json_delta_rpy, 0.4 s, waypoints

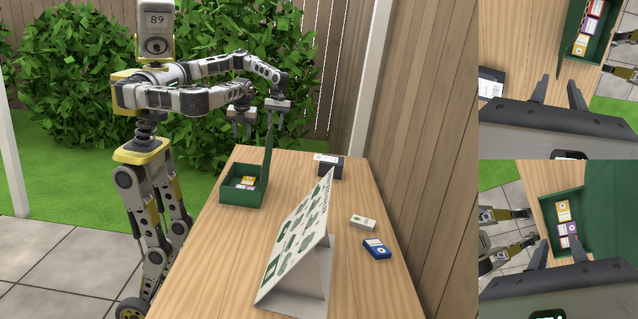R 405 10 255, -1 21 -98, 100 7 1, 40. L 506 192 247, 0 -21 -98, -100 -7 1, 36. Base. Camera 751 -1349 749, -23 89 -39, 96 27 5

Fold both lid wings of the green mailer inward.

{"right": {"position": {"x": 66.5, "y": -9.2, "z": 80.4}, "rotation": {"roll": -9.8, "pitch": 0.0, "yaw": 0.4}}, "left": {"position": {"x": -0.1, "y": 0.1, "z": 0.0}, "rotation": {"roll": 0.0, "pitch": -0.1, "yaw": 0.0}}}
